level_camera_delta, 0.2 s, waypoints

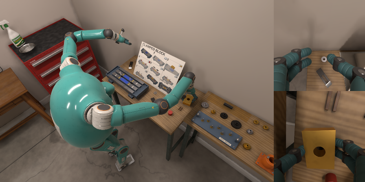R 270 1036 717, 9 99 -6, -85 11 52, 50, tips 0 -33 145, 12 34 147, -12 34 146. L -169 841 1225, 52 72 46, 66 0 -75, 30, tips 0 24 145, 12 -23 146, -12 -23 146. Base. Camera 1066, -9 78 62, 99 11 0

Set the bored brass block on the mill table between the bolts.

R468461508500487500485t500535487i500472492m500471492 L499499500500500500501t500500500i500500500m500500500 B500500500
